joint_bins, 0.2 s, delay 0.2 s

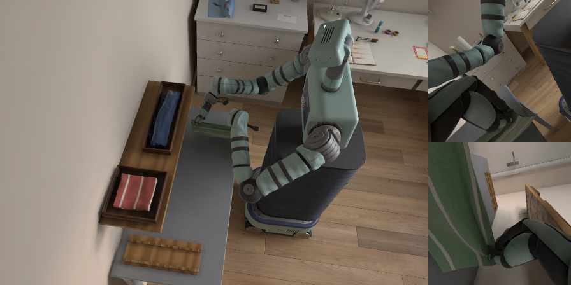R joints 43 12 -21 96 62 -75 -31, 564 16 936, 57 14 -81, 9 97 23, 0, tips 14 32 104, 17 46 103, 5 42 107. L joints 56 41 -48 122 105 -86 15, 348 17 939, -7 0 -100, 2 100 -1, 0, tips 12 -24 104, 17 -36 103, 4 -36 105. Torso joints 246. Base. Camera 417 903 2111, 3 -55 -83, -99 -11 4

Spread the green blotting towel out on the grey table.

135 127 119 123 122 135 135 0 128 128 128 128 128 128 128 128 128 123 138 133 132 134 128 122 0 128 128 128 128 128 128 128 128 128 128 128 128 128
